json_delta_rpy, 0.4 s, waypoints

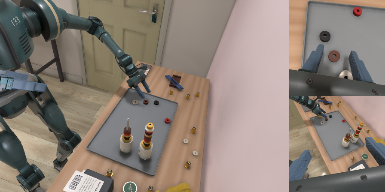R 378 -88 429, 31 77 -56, 94 -17 28, 110. L 471 438 71, 70 -3 -71, -4 -100 0, 52. Base. Camera 804 -300 758, -31 69 -66, 86 49 10

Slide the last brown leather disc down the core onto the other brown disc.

{"right": {"position": {"x": 0.1, "y": 0.1, "z": -0.1}}, "left": {"position": {"x": 10.0, "y": -2.0, "z": -50.4}, "rotation": {"roll": 0.0, "pitch": 0.1, "yaw": 0.0}}}
